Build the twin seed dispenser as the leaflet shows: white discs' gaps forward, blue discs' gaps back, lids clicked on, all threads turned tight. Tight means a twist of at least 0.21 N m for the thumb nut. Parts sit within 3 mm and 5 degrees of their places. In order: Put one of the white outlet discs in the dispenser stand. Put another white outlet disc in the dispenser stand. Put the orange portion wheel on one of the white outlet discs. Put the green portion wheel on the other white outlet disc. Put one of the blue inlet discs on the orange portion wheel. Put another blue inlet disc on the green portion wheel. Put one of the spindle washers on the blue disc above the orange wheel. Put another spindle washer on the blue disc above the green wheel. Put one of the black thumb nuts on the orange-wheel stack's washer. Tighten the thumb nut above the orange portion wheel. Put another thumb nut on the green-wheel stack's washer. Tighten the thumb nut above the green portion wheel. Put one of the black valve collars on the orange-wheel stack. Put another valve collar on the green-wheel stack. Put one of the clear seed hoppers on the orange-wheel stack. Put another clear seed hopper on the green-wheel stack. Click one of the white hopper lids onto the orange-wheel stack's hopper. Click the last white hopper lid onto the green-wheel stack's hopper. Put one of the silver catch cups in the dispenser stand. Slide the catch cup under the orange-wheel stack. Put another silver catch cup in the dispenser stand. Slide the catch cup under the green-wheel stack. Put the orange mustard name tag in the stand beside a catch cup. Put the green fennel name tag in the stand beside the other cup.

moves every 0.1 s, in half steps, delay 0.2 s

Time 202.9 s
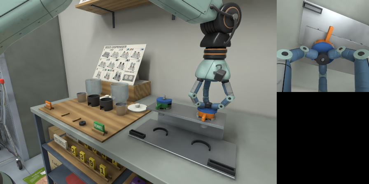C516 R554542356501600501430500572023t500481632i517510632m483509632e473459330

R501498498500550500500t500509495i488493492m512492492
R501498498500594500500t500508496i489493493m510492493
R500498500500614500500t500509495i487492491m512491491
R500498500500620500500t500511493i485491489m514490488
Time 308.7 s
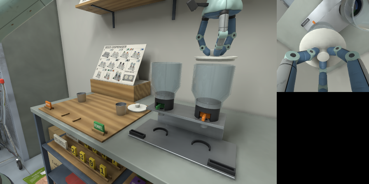C516 R554499356505600505525494597020t500483646i516509646m485509646e470453326

R500510500
R500510500
R500510500
R500508500
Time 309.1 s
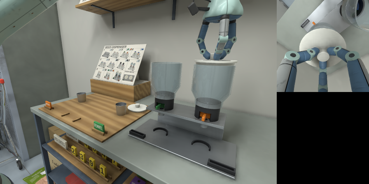C516 R554502356503600505525495597020t500483646i516509646m485509646e471454326

hold
R500502500
hold
hold
R500504500
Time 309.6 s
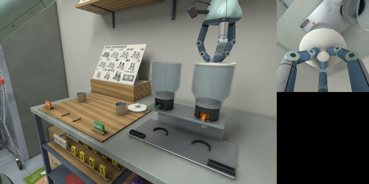C516 R554504356503600505525495597020t500483646i516509646m485509646e470453326

R500510500
R500516500
R502520501
R502526501
R502528501
R502530501
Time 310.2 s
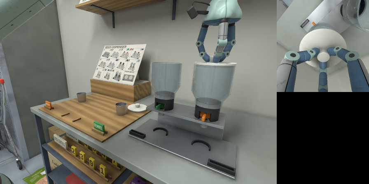C516 R554504356504600505525494597019t500484645i516510646m485510646e470453326

hold
R503532502
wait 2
R503506502t500511495i485491492m515491492
R505510504t500501500i498499500m502499500
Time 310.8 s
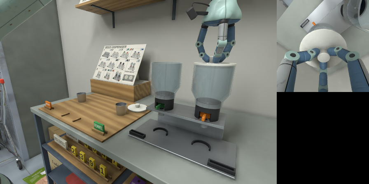C516 R554504355504600505525494597019t500484645i516510646m485510646e470453326

Rt500499500i501501500m499501500
R502508501t500497500i503502500m497502500
R503488502t500491500i507504500m493504500
R501464506t500488501i508505500m491505500
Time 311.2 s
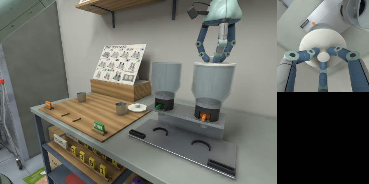C516 R554504356503600505525495597023t500483645i517511646m483511646e470454326

R486454522500498500500i506503500m494503500
R468462544499496502500t500496501
R450480570497496500500i501500501
R436494592497494500500
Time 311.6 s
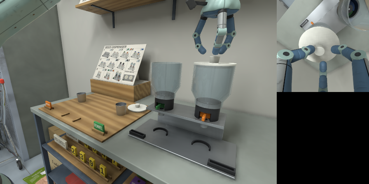C516 R552497359503600505525495597042t500471646i525515646m475515646e471454327

R428500601499494502500
R427500603499494502500m500500501
R430504600499494502500
R429514597499494502500
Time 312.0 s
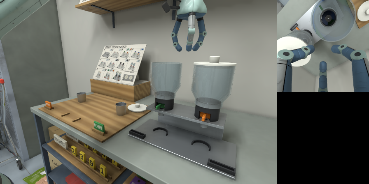C516 R538496378502600503521497598042t500471646i525515647m475515646e463450335

R428526599499494502500
R431538595499494502500
R437554588500494503500
R442568581500494503500
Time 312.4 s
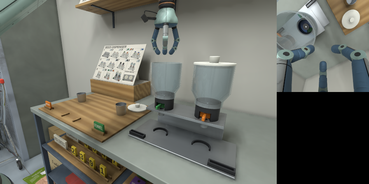C516 R522500400501600501516499599042t500471647i525515647m475515647e456449344

R447582575499494502500
R451590566499496502500
R455598561499496502500
R460600555
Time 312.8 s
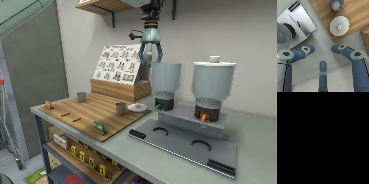C516 R510515417500600500512500599042t500471647i525515647m475515647e451452352

R458604554502496501500
R459606552502496501500
R469608539
R479608527500498500500
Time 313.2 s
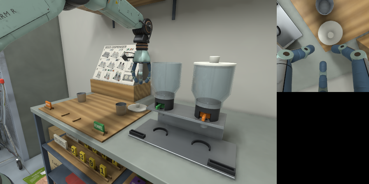C516 R500538429499600499509501600042t500471647i525515647m475515647e450458360

R489588514
R496562505
R498532499
hold
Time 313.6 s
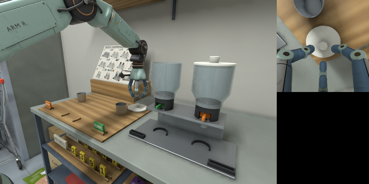C516 R496558434499600499508501600042t500471647i525515647m475515647e450467367

R500500500
hold
R502502501
R502516501501500498500
R502532501
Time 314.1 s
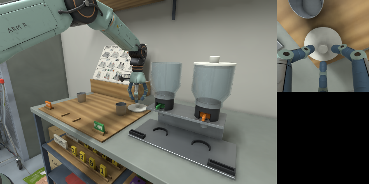C516 R496561434499600499508501600042t500471647i525515647m475515647e451468368

R502540501
R502538501
R500522500
hold
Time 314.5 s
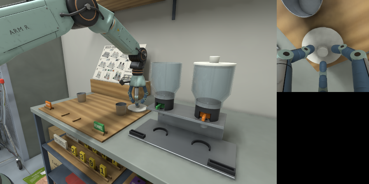C516 R497567435499600500508500600042t500471647i525515647m475515647e452471369

hold
hold
Rt500505500i495497500m505497500
hold
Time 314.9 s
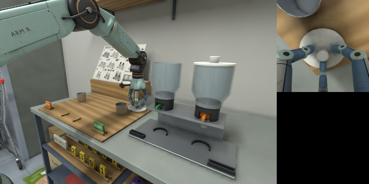C516 R497570435500600500508500600042t500471647i525515647m475515647e452472370

Rt500505500i495497500m505496500
Rt500505500i495497499m505496499
Rt500505500i495497500m505497500
Rt500505500i495497500m505497500
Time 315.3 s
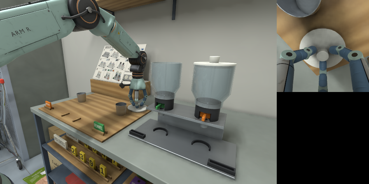C516 R497570435500600500508500600031t500476647i520512647m480512647e452472370

Rt500505500i496497500m505497500
Rt500503499i495497498m505497498
Rt500511494i485491491m515491491
Rt500519489i476486484m524486483
Rt500521488i474485482m526485481
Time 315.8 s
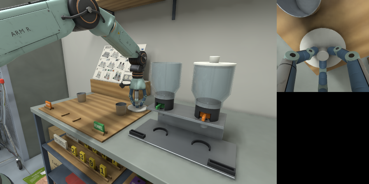C516 R497570435500600500508500600022t500480647i516510647m484509647e452472370

Rm525485482
R500494500m525485483
R500468500t500520490
R500436500
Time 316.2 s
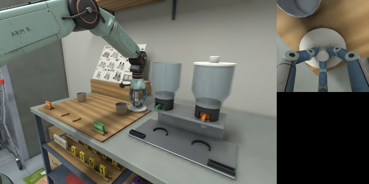C516 R497570435500600500508500600020t500482646i515509646m485509646e452472370

R501402498
R502380497
R504370495500498500500
R503370492
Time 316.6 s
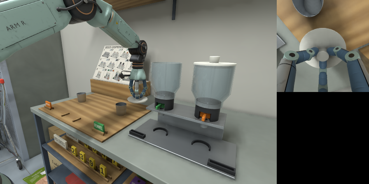C516 R497554434500600500508500600020t500481646i515509646m485509646e450466367

R505374487500498500500
R510372480500496500500
R513378470500492500500
R519384459499488502500
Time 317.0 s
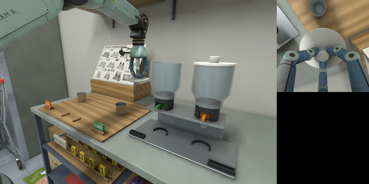C516 R498526432500600500507500600020t500481646i515509646m485509646e448458362

R529402437499484502500
R540418417500478500500
R545440400500474500500
R548460390499472502500
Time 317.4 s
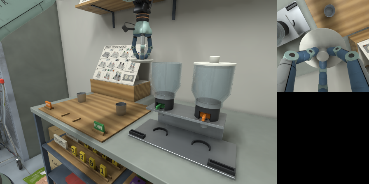C516 R503502421500600501496499600020t500481646i515509646m485509646e448452356

R550478387499470502500
R551490385498470499500
R550500387498470499500
R547508397498472499500m524484483
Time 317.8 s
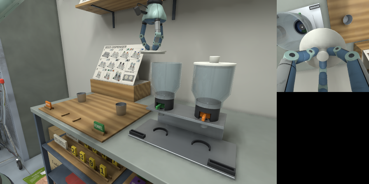C516 R514494397499600501474499597020t500481646i515509646m485509646e449443343

R533518429500480500500
R517524462499490502500
R507520488497496500500
R502510497
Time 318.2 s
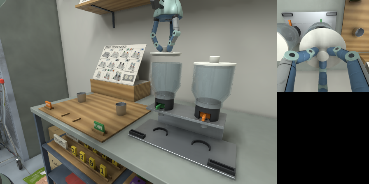C516 R522497378499600501458499591020t500481646i515509646m485508646e449439333

hold
hold
R500500500
hold
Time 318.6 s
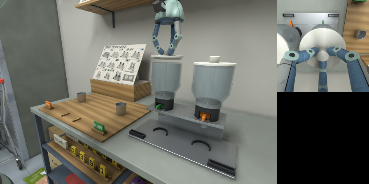C516 R523499377499600500457500590020t500481646i515509646m485508646e449439333

hold
R499502502
R499508502500500497500
R499510502
R497510500498500499500
R499512502498500499500
R499512502
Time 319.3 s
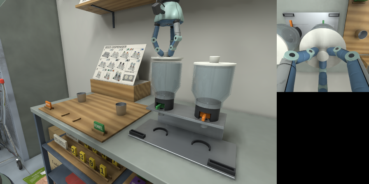C516 R523500377500600500457500590020t500481646i515509646m485508646e449438333

R500510500
R500510500
R500508500
hold
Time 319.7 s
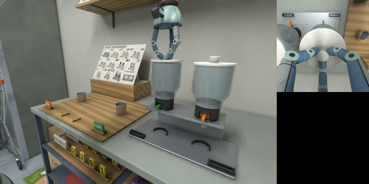C516 R523503377501600499457501590020t500481646i515509646m485508646e448438333

R500500500t500520489i476485484
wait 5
R500502500
R500506500
R500512500
R500518500
R500522500
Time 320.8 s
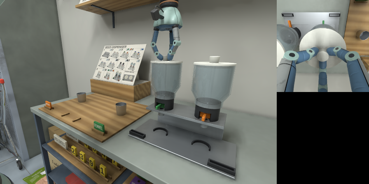C516 R523504377501600499457501590019t500481646i515509646m485508646e448438333

R502526501t500520490i476486484m525486483
R503528500
R503528500
R502530501
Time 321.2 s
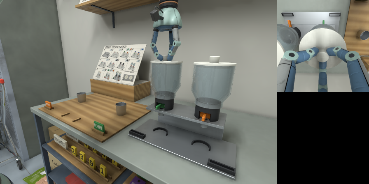C516 R523504377502600500457501590019t500482645i515509645m485508645e448438333

hold
hold
R503504502499500502500t500518491i478487487m523487486
R503508502t500508497i490494495m511494495
